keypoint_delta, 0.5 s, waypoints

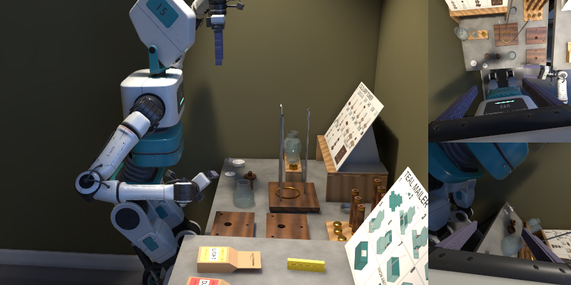R -67 718 1492, 19 37 91, 75 -65 11, 128. L 12 278 1706, 0 100 0, -5 0 -100, 128. Base. Camera 1555, -1 34 94, 100 3 0

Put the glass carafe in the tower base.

R588451539464495490525600461 L500500500 B500500500
